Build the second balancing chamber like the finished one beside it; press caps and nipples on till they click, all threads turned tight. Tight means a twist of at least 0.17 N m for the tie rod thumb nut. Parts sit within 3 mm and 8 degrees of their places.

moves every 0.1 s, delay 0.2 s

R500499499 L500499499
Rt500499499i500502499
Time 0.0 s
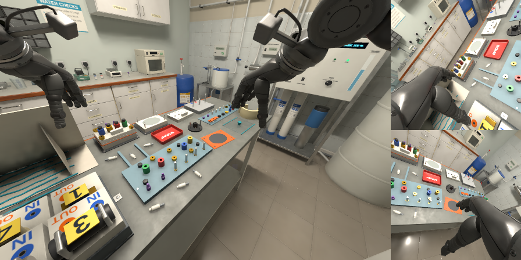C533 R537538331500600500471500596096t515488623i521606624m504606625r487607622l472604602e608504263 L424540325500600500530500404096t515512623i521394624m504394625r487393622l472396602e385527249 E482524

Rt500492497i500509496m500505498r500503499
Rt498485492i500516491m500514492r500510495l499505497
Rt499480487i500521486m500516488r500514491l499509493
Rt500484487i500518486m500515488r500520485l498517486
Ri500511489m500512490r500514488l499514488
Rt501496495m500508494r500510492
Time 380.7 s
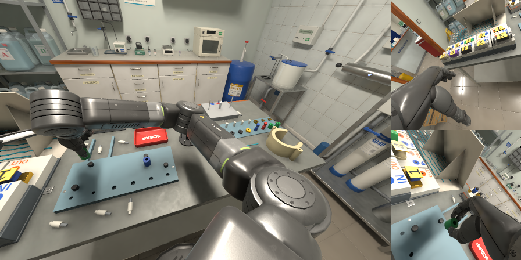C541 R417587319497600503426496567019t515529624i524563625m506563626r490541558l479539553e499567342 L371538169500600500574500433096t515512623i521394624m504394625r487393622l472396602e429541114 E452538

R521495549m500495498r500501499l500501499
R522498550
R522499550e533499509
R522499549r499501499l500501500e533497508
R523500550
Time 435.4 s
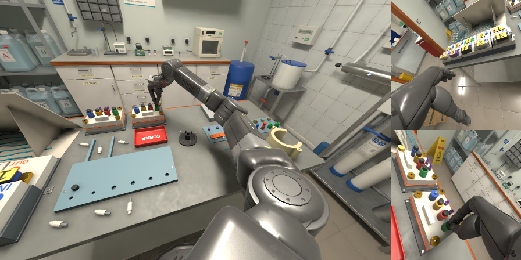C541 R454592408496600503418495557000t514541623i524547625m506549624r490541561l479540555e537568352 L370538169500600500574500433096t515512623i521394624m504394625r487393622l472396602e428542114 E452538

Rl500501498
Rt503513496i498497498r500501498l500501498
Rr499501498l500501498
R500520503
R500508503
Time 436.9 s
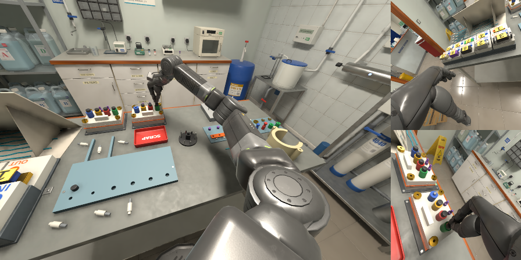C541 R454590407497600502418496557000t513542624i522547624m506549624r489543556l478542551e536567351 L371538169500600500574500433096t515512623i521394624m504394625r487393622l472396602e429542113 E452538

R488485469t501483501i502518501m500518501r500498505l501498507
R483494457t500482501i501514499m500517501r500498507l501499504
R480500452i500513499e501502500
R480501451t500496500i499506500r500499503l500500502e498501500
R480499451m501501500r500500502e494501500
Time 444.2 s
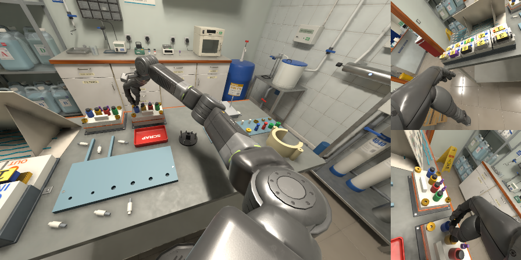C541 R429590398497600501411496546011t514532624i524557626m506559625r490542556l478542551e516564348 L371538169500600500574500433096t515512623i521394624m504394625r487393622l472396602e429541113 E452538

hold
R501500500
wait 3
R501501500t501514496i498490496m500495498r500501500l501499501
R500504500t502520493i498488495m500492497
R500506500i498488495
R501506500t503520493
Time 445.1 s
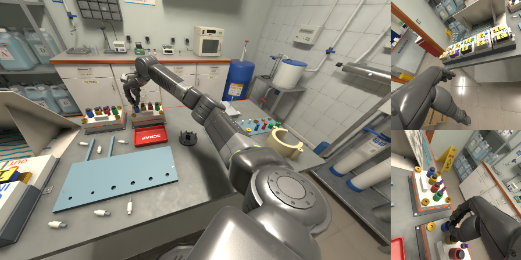C541 R429591398497600502412496546010t514532624i524557626m506558625r490542556l478542551e516565348 L371538169500600500574500433096t515512623i521394624m504394625r487393622l472396602e429541113 E452538

Rt504520493l500500499
hold
hold
hold
R500500500
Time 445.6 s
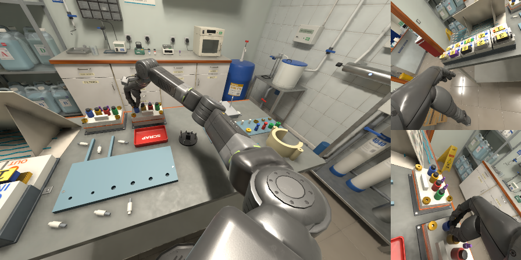C541 R429593398497600502412496546009t513533624i525555625m507558625r490543556l478541551e517566348 L371538169500600500574500433096t515512623i521394624m504394625r487393622l472396602e429541113 E452538

R500501500t503514496i498493497m499494497
R501501500t501505499i499497499m500498499
Rt500499500i500501500m500501500
Rt500499500i500501500
Rt500499500i500502500m500502500
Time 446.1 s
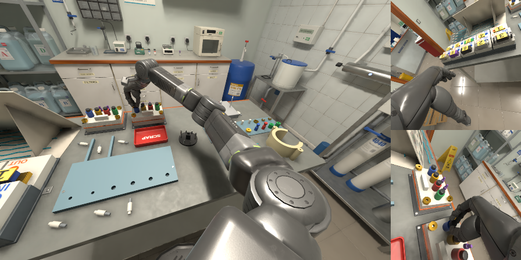C541 R429594398497600502412496546010t513533624i525556625m506559625r490543556l478541551e517566348 L371538169500600500574500433096t515512623i521394624m504394625r487393622l472396602e429541113 E452538

Rt500498500i500502500m500503500
Rt501495500i500507500m500506500r500499501l500499501
Ri499508500r500498504l501498503
Rt502499500i499506500m500503500r500499504l501498505
Ri499502500r500499507
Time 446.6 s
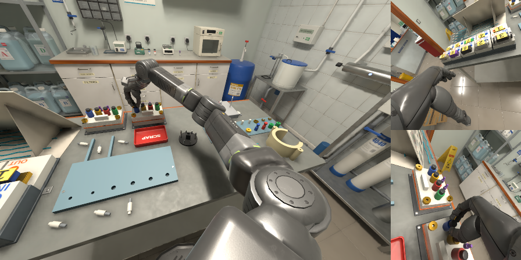C541 R429594398497600502412496546017t513529624i525560626m507563625r490542556l478541551e517566348 L371538169500600500574500433096t515512623i521394624m504394625r487393622l472396602e429541113 E452538

hold
R501496500r500499505l500501503
R501493501t500503500i500496500m500497500l500500504
R500491501t500505500i500494500m500495500
R499491502i500494500m500495500
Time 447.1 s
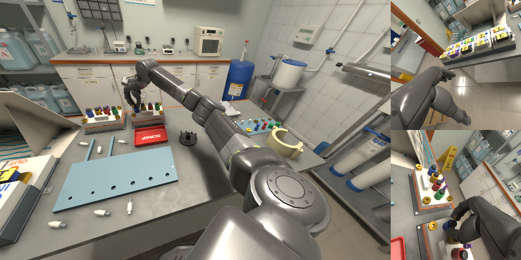C541 R429593398497600502412496546023t515528624i524565626m507566625r490540564l478539556e517566348 L371538169500600500574500433096t515512623i521394624m504394625r487393622l472396602e429541113 E452538

R499494502t500504500i500494500m500495500
R500497501t500504500i500494500m500495500
Rt500504500i500494500m500495500
Rt500504500i500493499m500495500
Rt500504500m500494500
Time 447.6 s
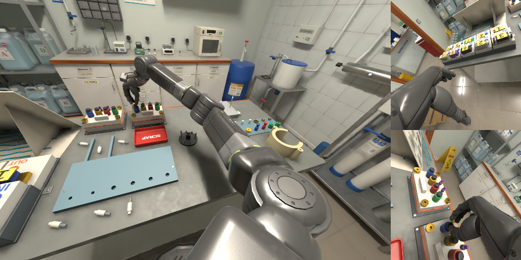C541 R429590398497600501412496546009t515534624i524557626m507559625r490540566l478539560e515564348 L371538169500600500574500433096t515512623i521394624m504394625r487393622l472396602e429541113 E452538

R502501500t500504500m500495500
R502505500t500504500i500499500
R501509501t500505500
R501511501t501504499i499498500m499497499l501500499
R501516501t501507497i499497499m499497499r500501498l501500498
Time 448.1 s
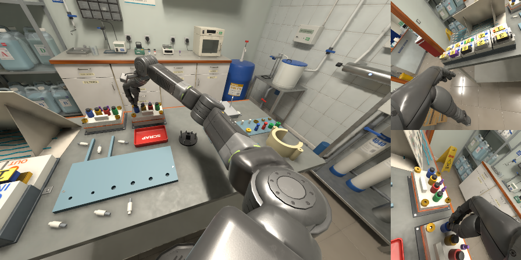C541 R429591398497600502412496546000t515539625i524550625m507551625r490540566l478539560e516565348 L371538169500600500574500433096t515512623i521394624m504394625r487393622l472396602e429541113 E452538

R501520502t501508497i499495499m499496499r500500497l501500497
R501523503r500500497
R501523503t502509498i499496499m500497500r500500497l500500498
Rt502510497r500500497l500500498e503505500
Rt502511496i498495498m500497499r500500497l500501498
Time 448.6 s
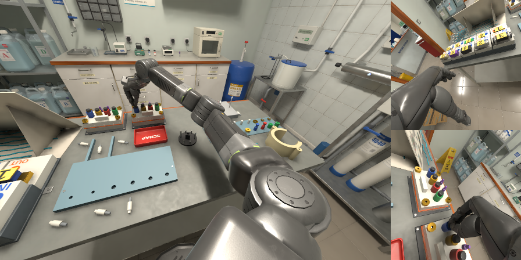C541 R428592399495600503412494546000t514541624i524549625m505547623r490540563l479539557e515566349 L371538169500600500574500433096t515512623i521394624m504394625r487393622l472396602e428542115 E452538

hold
Rt502513496i498495498m500497499r500501498l501501498
R500521503t502514495i498494498m500496499r500501498l500501498
R500511503r500501498l500501498
R500501503r500501498l500501498
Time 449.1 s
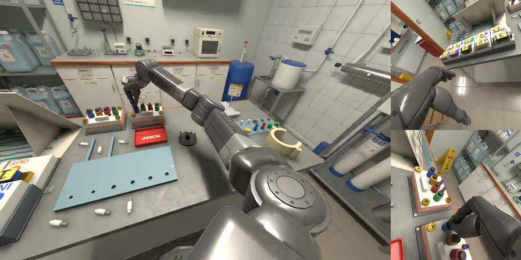C541 R428592400495600503412494546000t514541624i523548625m506546623r490540560l479540554e515566350 L370538170500600500574500433096t515512623i521394624m504394625r487393622l472396602e427542115 E452538

R500496502r500501498
R500494501
R501494500t500508497i499497498m500499499r499501499
Rt500506498i500499499m500501500r500500501l500499501
Rt500508498i499498499m500500499r500500502l500499502
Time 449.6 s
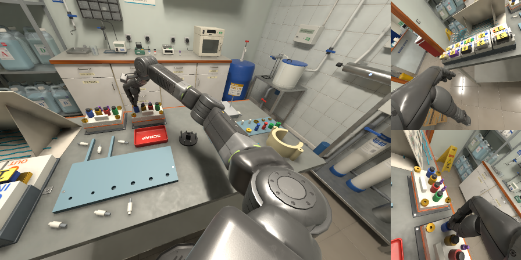C541 R429591398497600501412497547000t515542624i523548625m506546624r490542557l478542551e516564348 L371538169500600500574500433096t515512623i521394624m504394625r487393622l472396602e429541113 E452538

R501500500t501509497i499496499m499498499
Rt501510496i498495498m499497498
R504498501500501500500t501510496i498494497r500501499l501501499
R508493503500503500500t501511496i498494497m500496498
R514492505500505500500t500503499i499498499m501500500r500501497l500501498
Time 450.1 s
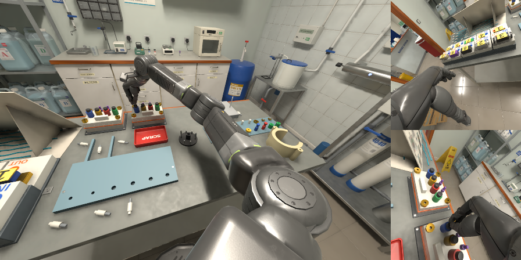C541 R429590398497600502412496546000t516543624i524550626m506548624r490542559l478541553e515564348 L371538169500600500574500433096t515512623i521394624m504394625r487393622l472396602e429542113 E452538

R519495506500508500500t499501500i500499500m500501501r500500499l500500499
R518501506500508500500t500501499r500499501l500499501
R513505505500506500500r500499503l501499502
R507505502l501499503
hold
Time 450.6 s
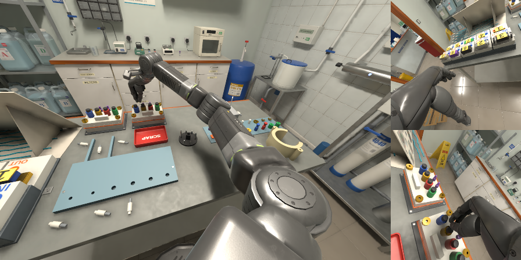C541 R435588401497600502417496555000t516542624i524551626m506549625r490542557l478541552e521564349 L371538169500600500574500433096t515512623i521394624m504394625r487393622l472396602e429542113 E452538

R501500500r500500501l500500501
hold
Ri499498499
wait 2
R501500501
R501505501
R501510501
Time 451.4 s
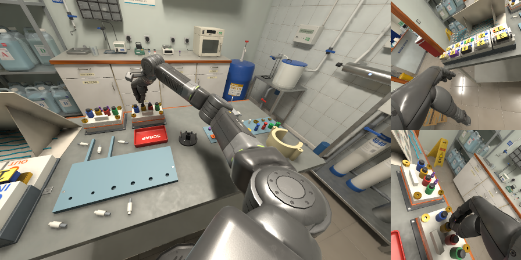C541 R437589401497600502418496557000t516542623i524551625m505548625r490542560l479540554e523565349 L371538169500600500574500433096t515512623i521394624m504394625r487393622l472396602e429542113 E452538

R501513501
R502515501t500505499i499497499m500499500r500500501l500500501
R502520501t500510497i498494498m500497498r499500500l501500500
R501524502t501513496i498493497m500496498r499501498l500500498
R501524503
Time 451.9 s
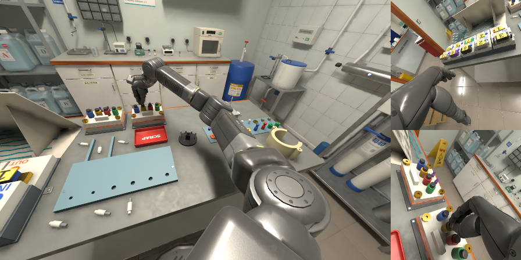C541 R436592402496600503418495557000t516543623i524551625m505548624r490542561l478540555e523566350 L371538169500600500574500433096t515512623i521394624m504394625r487393622l472396602e428542114 E452538

Rr500501497
Rl500501498
Rr500501498
hold
R500517503
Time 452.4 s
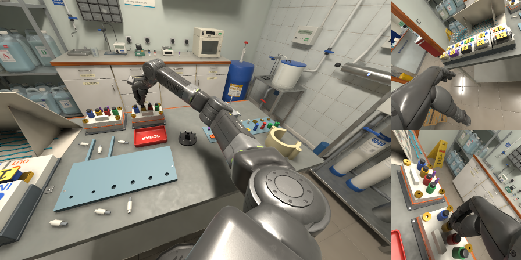C541 R436592403495600503418494557000t516545623i524551625m506548624r490543557l478541552e523567351 L370538170500600500574500433096t515512623i521394624m504394625r487393622l472396602e427542115 E452538

R500507503r500500499
R499500503
R500496502
R501496500
hold
R501497500
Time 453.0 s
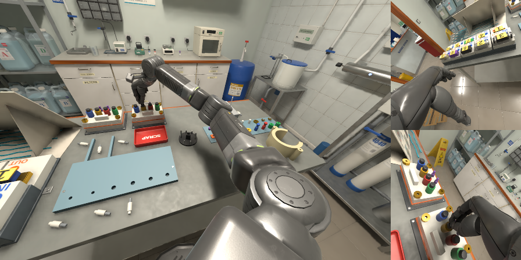C541 R437591401497600502418497557000t516544623i524551625m506548624r490543556l478541551e523566349 L371538169500600500574500433096t515512623i521394624m504394625r487393622l472396602e429541113 E452538

hold
hold
R509493503
R520487506t500503499i499496499m500499500r500501498l500501499e516493503
R534488510t499500499i500498499m500501500r500500501l501500500e525494505
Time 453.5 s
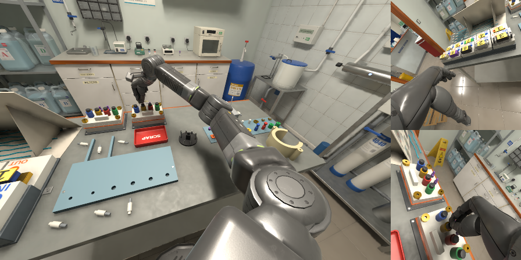C541 R437590401497600502418496557000t516545623i524551625m506548624r490543556l478541551e523565349 L371538169500600500574500433096t515512623i521394624m504394625r487393622l472396602e429542113 E452538

R541496512m500501500r500499502l501499502e530499504
R534506511t499501499r500498504l501499503
R521510507l501499503
R509509503r500499502
hold
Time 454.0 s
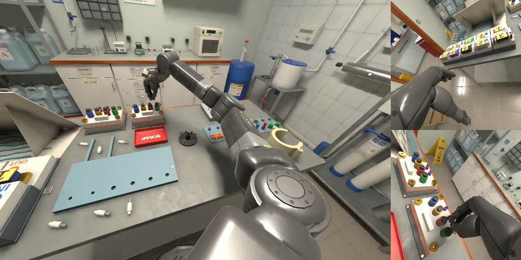C541 R452587406497600502418496557000t516543623i525551625m506549624r490542558l479541552e535564351 L371538169500600500574500433096t515512623i521394624m504394625r487393622l472396602e428542113 E452538

Rr500500501l500500501
hold
hold
R501505500
R501510500
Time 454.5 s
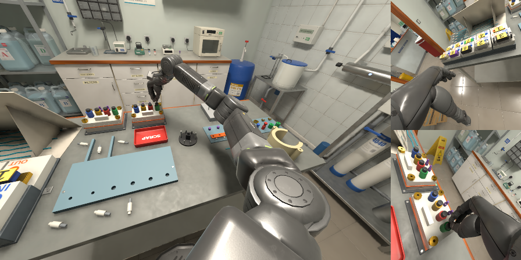C541 R454589407497600502418496557000t516543623i525551625m506549624r490542560l478540555e537566351 L371538169500600500574500433096t515512623i521394624m504394625r487393622l472396602e429542113 E452538

R501513501
R500514502
R500520503t500506498i498495498m500498499
R499524504t500511496i497493498m500496499r500500499l500500499
R499524504r500501497l500501498
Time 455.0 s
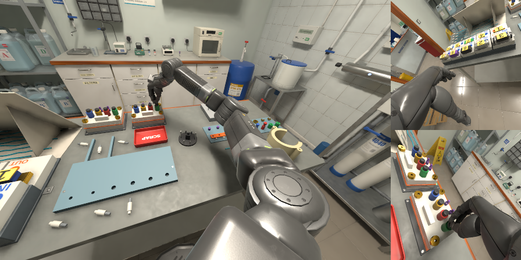C541 R454592407496600503418495557000t516543623i525551625m506549624r490542560l478540555e537567351 L371538169500600500574500433096t515512623i521394624m504394625r487393622l472396602e428542114 E452538

R498524504
R498524505t501510497i498492497m500496498r500501497l500501498
R500524506
R501524505l500500498
R501524504
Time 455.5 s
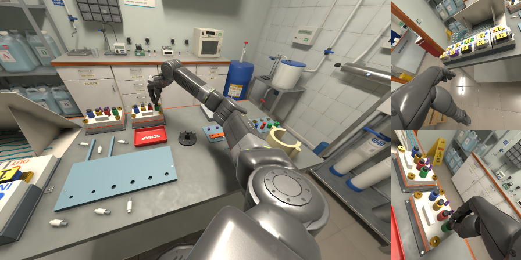C541 R453592409495600503418494557000t516544623i524551626m506548624r490543557l478542552e535568353 L370538170500600500574500433096t515512623i521394624m504394625r487393622l472396602e427542116 E452538

R501524503
R500524502r500501499
R500524503
R499524504
hold
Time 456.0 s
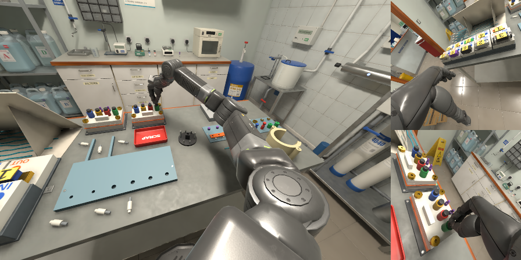C541 R453592408495600503418494557000t516545622i524551626m506548624r490543556l478541551e536568352 L370538170500600500574500433096t515512623i521394624m504394625r487393622l472396602e427542116 E452538

hold
hold
R500513502
R501503501
R500496501
R501492500
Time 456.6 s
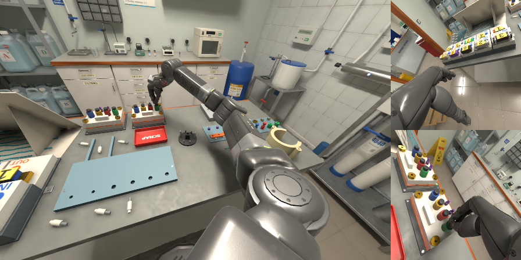C541 R454592408496600502418496557000t516545623i524551626m506548624r490544556l478541550e536567352 L370538170500600500574500433096t515512623i521394624m504394625r487393622l472396602e427542115 E452538

R501492499
R502494499
hold
hold
R500501501
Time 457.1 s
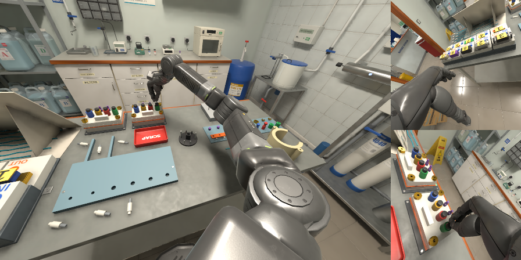C541 R454589406497600502418496557000t516545623i524551626m506548624r490544556l478541550e537566351 L371538169500600500574500433096t515512623i521394624m504394625r487393622l472396602e429542113 E452538

Rt499502499i499497499m499500500r499501498l500501499
Rt499500500i500498499m500501501r499499501l501500501
R500501500t499500500m500501501r500498503l501499502
Rt499500499r500498504l501499504
Rr500499503l501499503
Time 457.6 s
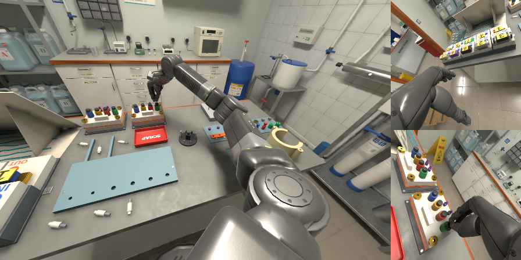C541 R454589407497600502418496557000t516544623i524551626m506549624r490543556l478542551e537566351 L371538169500600500574500433096t515512623i521394624m504394625r487393622l472396602e429542113 E452538

Rm500501500
Rr500500501
R500500500l500500501
R495497499
R486491496
R474490492
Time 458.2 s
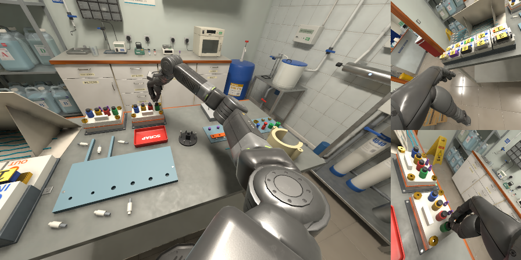C541 R454589407497600502418496557000t516543623i525551625m506549624r490542560l479540554e537566351 L371538169500600500574500433096t515512623i521394624m504394625r487393622l472396602e429542113 E452538

R464494488
R464502488
R474508491e481499498
R487510496
R496505499
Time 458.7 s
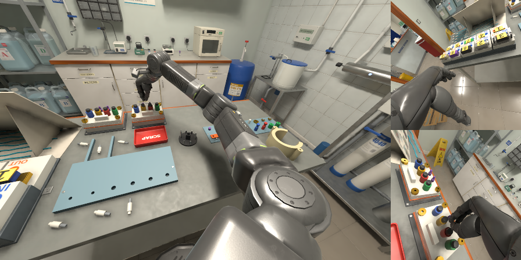C541 R441587402497600502418497557000t516543623i525551625m506549624r490542560l478540555e525564350 L371538169500600500574500433096t515512623i521394624m504394625r487393622l472396602e429542113 E452538

hold
hold
hold
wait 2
R502499500
hold
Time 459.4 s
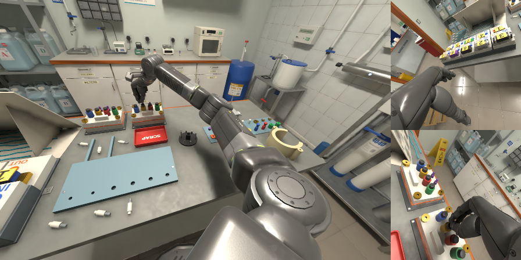C541 R437589401497600502418496557000t516543623i525551625m506549624r490542560l478540555e523565350 L371538169500600500574500433096t515512623i521394624m504394625r487393622l472396602e429542113 E452538

hold
R501499500
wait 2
R501504501
R501510501
R501513502
R501514502i499497499
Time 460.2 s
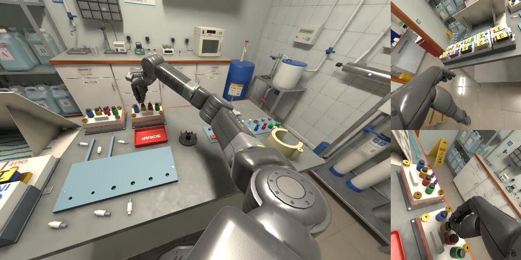C541 R437590401497600502418496557000t516543623i525551625m506549624r490542560l478540555e523565350 L371538169500600500574500433096t515512623i521394624m504394625r487393622l472396602e429542113 E452538

R501519503t500505498i498495498m499498499
R500524504t500511496i497493497m499496498r500500499l501500499
R499524504m500496499r500501498l501501498
Rr500501497
R500523506i498493497l500501498
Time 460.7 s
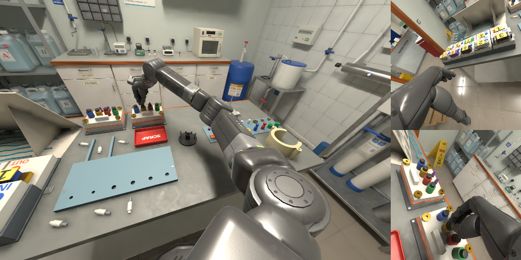C541 R436592403495600503418494557000t516545622i524551625m505548623r490542560l478540555e523567351 L371538169500600500574500433096t515512623i521394624m504394625r487393622l472396602e428542115 E452538

Rt500510497r500501498
R502523505499501497500l500500499
R503524504l500500499
R502524504
R501524503
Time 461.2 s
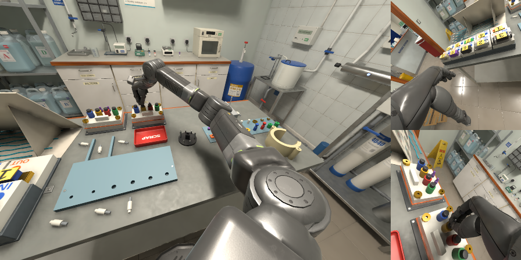C541 R436592403495600503418494557000t516545622i524551625m505547623r490543557l478541552e522567351 L370538170500600500574500433096t515512623i521394624m504394625r487393622l472396602e427542116 E452538

hold
R501524504
hold
R502523504
hold
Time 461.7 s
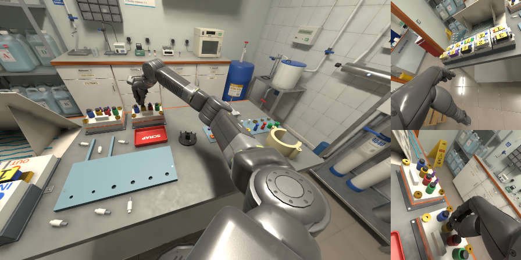C541 R436592403495600503418494557000t516547621i524552626m505546623r490543556l478541551e522567351 L370538170500600500574500433096t515512623i521394624m504394625r487393622l472396602e427542115 E452538

hold
R502512503
R503502501
R502495501
R502491500r500500499
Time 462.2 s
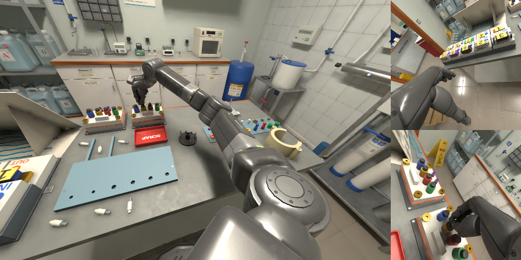C541 R436592402496600502418496557000t516547622i524552626m505546623r490543556l478541551e522566351 L370538169500600500574500433096t515512623i521394624m504394625r487393622l472396602e428542115 E452538

R502491499m500497498
hold
hold
hold
R500500501
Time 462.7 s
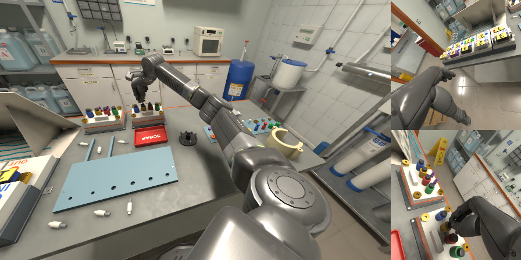C541 R437589401498600502418497557000t516546622i524552626m506547623r490543556l478541551e523565350 L371538169500600500574500433096t515512623i521394624m504394625r487393622l472396602e429542113 E452538

R501495501
R502484500t499500500i499496499m500501501r499501498l500501499
R511479500500497500500t499498500i499497499m500502501r500500501l500500501
R527482500500492500500m500502501r500499502l501499502
R544489501499489500500t499499500i499497499m500502501r500498504l501499503e537498505
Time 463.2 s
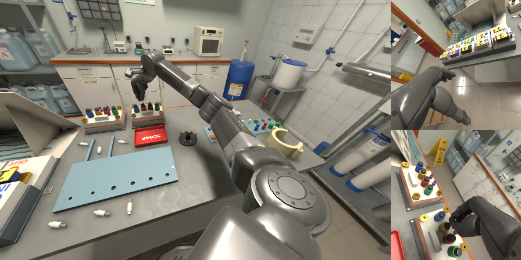C541 R438585401498600502418497557000t516546622i525552626m506547624r490544555l478542550e523563349 L371538169500600500574500433096t515512623i521394624m504394625r487393622l472396602e429542113 E452538

R553496501499487500500l501499503
R557499501499485500500t499499500r500499502
R557500500500484499500
R556500500500485499500r500500501
R556500500499485499500
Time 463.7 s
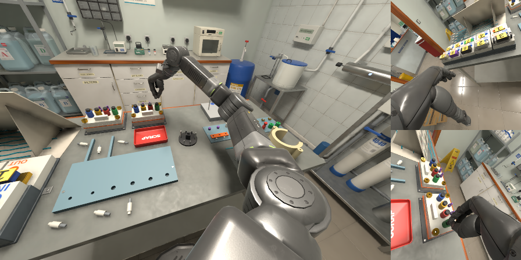C541 R462581401497600502407497537000t516544622i524552626m505548624r490542559l478540554e541563351 L371538169500600500574500433096t515512623i521394624m504394625r487393622l472396602e428542113 E452538

R555500500499485499500
R556500501499485499500
R555500501499485499500m499502501
R556500501499485499500
R556500500500485499500
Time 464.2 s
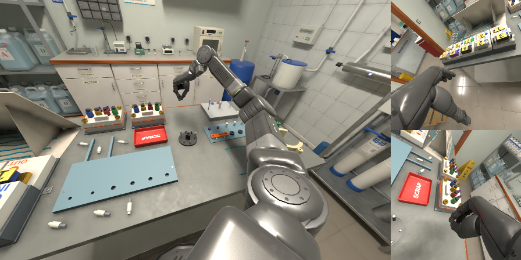C541 R491581401498600501401498511000t516544622i524552626m505548624r490542560l479540554e560564348 L371538169500600500574500433096t515512623i521394624m504394625r487393622l472396602e428542113 E452538

R554500500500485499500t500499500
R555500500499485499500
R553500500499486499500
R546500500500487499500
R535499500500490499500
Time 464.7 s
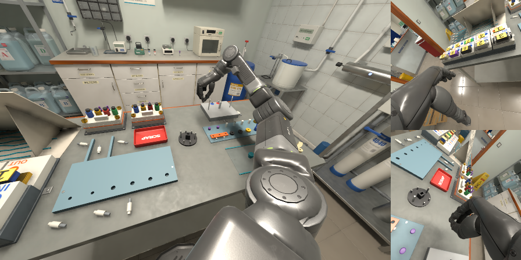C541 R520581401499600500401499484000t516544622i524551626m504548624r490542560l479540554e571561344 L371538169500600500574500433096t515512623i521394624m504394625r487393622l472396602e428542113 E452538

R521500500500494499500m501501500
R509500500
hold
hold
hold
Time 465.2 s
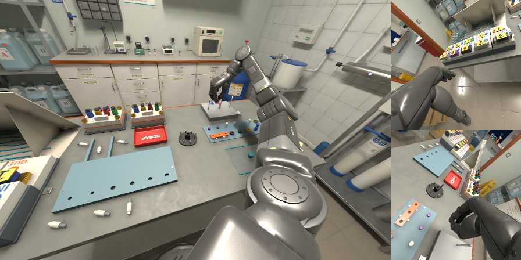C541 R533581400500600500404500472000t516543622i524551626m505549624r490542560l479540554e573560342 L371538169500600500574500433096t515512623i521394624m504394625r487393622l472396602e428542113 E452538

hold
Re500498500
R498500501
hold
R498500500
Rm500499500
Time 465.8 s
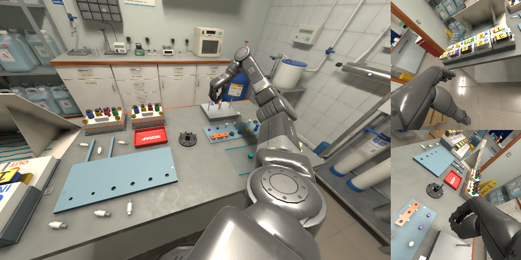C541 R533582401500600500404500472000t516543622i524551626m505549624r490542560l479540554e573560343 L370538169500600500574500433096t515512623i521394624m504394625r487393622l472396602e428542113 E452538

hold
B500500501
B501501508
Rt500501500 B503502521
B504504536
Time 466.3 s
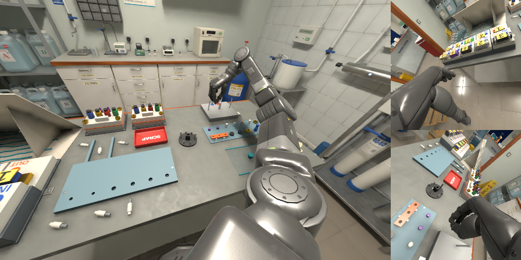C541 R532582401500600500404500472000t516543622i524551626m505549625r490542560l479540554e573560343 L370538169500600500574500433096t515512623i521394624m504394625r487393622l472396602e428542113 E452538

B506506548
B507508558
B508509567
B508509572
R499499500 B509509573
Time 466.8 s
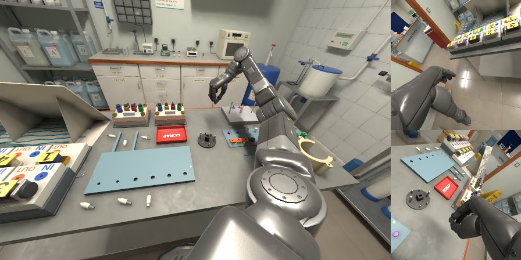C541 R532582401500600500404500472000t516543622i524551626m505549625r490542560l479540554e576560341 L370538169500600500574500433096t515512623i521394624m504394625r487393622l472396602e426542115 E452538

B508509569
B508508564
B507507556
B505506545
B503504531
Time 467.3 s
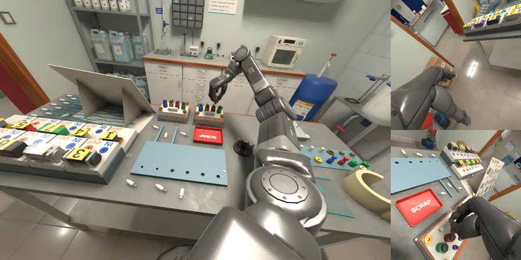C541 R532582401500600500404500472000t516543622i524551626m505549625r490542560l479540554e576560341 L370539169500600500574500433096t515512623i521394624m504394625r487393622l472396602e427542115 E452538

B502502517
hold
hold
hold
hold
